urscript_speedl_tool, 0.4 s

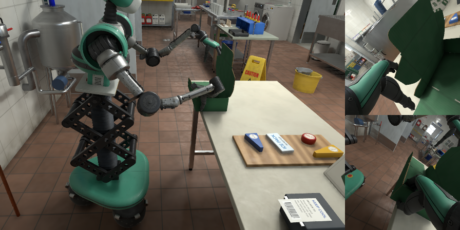R 172 599 1166, -12 99 12, -7 -13 99, 26, tips 16 30 123, 21 70 125, 4 71 125, -13 77 122, -28 71 109. L 269 433 1475, 18 98 -10, -87 21 45, 96, tips 15 12 123, 21 -105 124, 4 -106 125, -12 -107 121, -28 -104 102. Base. Camera 1402, 2 49 87, 100 -3 0

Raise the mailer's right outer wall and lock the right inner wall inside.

speedl(in_tool([-0.001, -0.004, 0.000, -0.04, 0.05, -0.02]), a=5) # right
rq_move(234) # right
set_thumb([0.001, 0.021, -0.006]) # right
set_index([-0.001, -0.018, -0.003]) # right
set_middle([0.000, -0.014, -0.002]) # right
set_ring([0.000, -0.010, -0.002]) # right
set_little([0.001, -0.009, 0.000]) # right
speedl(in_tool([0.000, 0.000, 0.000, 0.00, 0.00, 0.00]), a=5) # left
rq_move(0) # left
set_thumb([0.000, 0.000, 0.000]) # left
set_index([0.000, 0.000, 0.000]) # left
set_middle([0.000, 0.000, 0.000]) # left
set_ring([0.000, 0.000, 0.000]) # left
set_little([0.000, 0.000, 0.000]) # left
set_base([0.000, 0.000, 0.000])
